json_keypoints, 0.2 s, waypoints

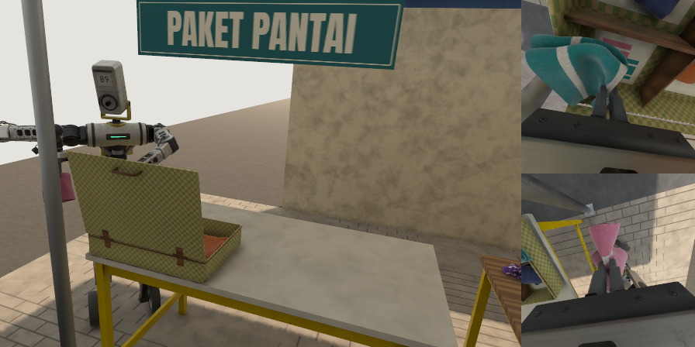R 262 -287 262, 0 0 -100, -71 -71 0, 7. L 577 -56 120, 27 -27 -93, 71 71 -1, 7. Base. Camera 2135 -166 808, -86 43 -28, 43 90 6
{"right": {"points": [261.3, -286.4, 381.6, 271.3, -277.1, 261.6, 252.2, -296.3, 261.6]}, "left": {"points": [545.6, -23.3, 230.7, 586.9, -46.4, 119.7, 568.1, -65.3, 119.8]}, "base": [0.0, 0.0, 0.000]}

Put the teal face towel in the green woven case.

{"right": {"points": [261.4, -286.4, 381.7, 270.3, -278.1, 261.7, 253.3, -295.2, 261.7]}, "left": {"points": [557.8, -11.3, 220.6, 598.8, -34.9, 109.7, 581.3, -52.6, 109.8]}, "base": [-0.1, 0.1, 0.000]}
